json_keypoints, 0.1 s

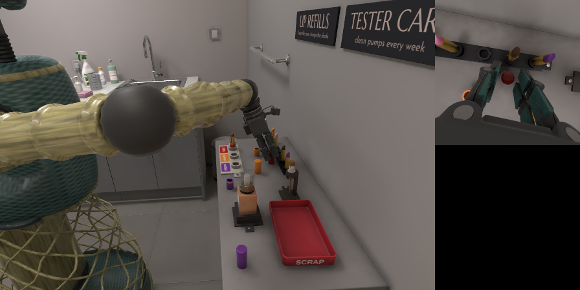R 823 101 50, 38 -1 -92, -1 -100 1, 35. Camera 734 -711 473, -11 89 -44, 99 9 -5
{"arm": {"points": [777.3, 101.8, 160.4, 823.5, 128.1, 49.3, 822.9, 73.0, 49.7]}}

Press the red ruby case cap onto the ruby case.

{"arm": {"points": [779.1, 101.5, 153.0, 825.4, 127.8, 42.0, 824.8, 72.8, 42.4]}}
